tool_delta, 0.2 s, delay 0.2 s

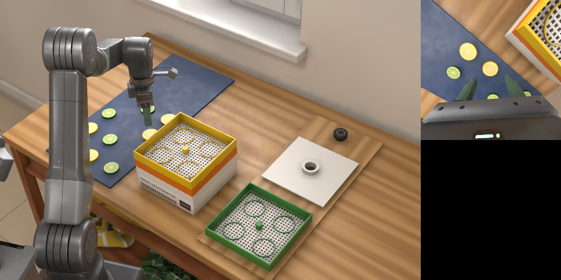R -240 1253 1467, 0 100 -1, 13 -1 -99, 64. Base. Camera 1352, -3 68 73, 100 4 0

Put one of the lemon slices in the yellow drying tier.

R500499559501500500500 B500500500
